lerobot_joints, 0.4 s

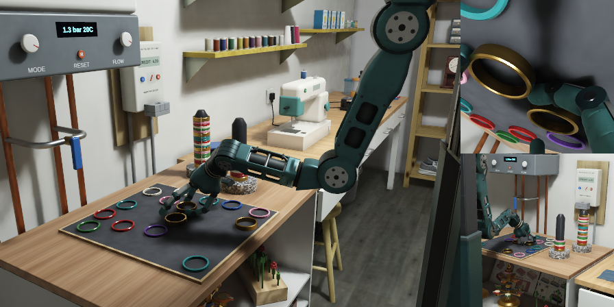R joints 1 11 91 -36 -63 -96, 578 -57 16, 48 8 -87, -32 94 -9, 88, tips 0 -71 152, -1 0 145, -73 42 153. Torso joints 684. Base. Camera 224 960 523, 21 -93 -30, -98 -22 0
{"j1.pos": 1.4, "j2.pos": 11.4, "j3.pos": 90.7, "j4.pos": -36.3, "j5.pos": -63.5, "j6.pos": -96.0, "grip.pos": 59, "thumb_x.pos": 0.0, "thumb_y.pos": -71.5, "thumb_z.pos": 152.1, "index_x.pos": -0.8, "index_y.pos": -0.5, "index_z.pos": 144.5, "middle_x.pos": -72.8, "middle_y.pos": 42.0, "middle_z.pos": 152.6, "t1.pos": 683.7, "forward.pos": 0.0, "left.pos": 0.0, "turn_left.pos": 0.0}

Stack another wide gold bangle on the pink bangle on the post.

{"j1.pos": 1.6, "j2.pos": 11.5, "j3.pos": 93.2, "j4.pos": -35.5, "j5.pos": -65.4, "j6.pos": -97.8, "grip.pos": 57, "thumb_x.pos": 0.0, "thumb_y.pos": -55.0, "thumb_z.pos": 154.2, "index_x.pos": -9.7, "index_y.pos": -5.8, "index_z.pos": 137.3, "middle_x.pos": -72.7, "middle_y.pos": 42.0, "middle_z.pos": 152.6, "t1.pos": 683.8, "forward.pos": -0.1, "left.pos": 0.0, "turn_left.pos": 0.0}
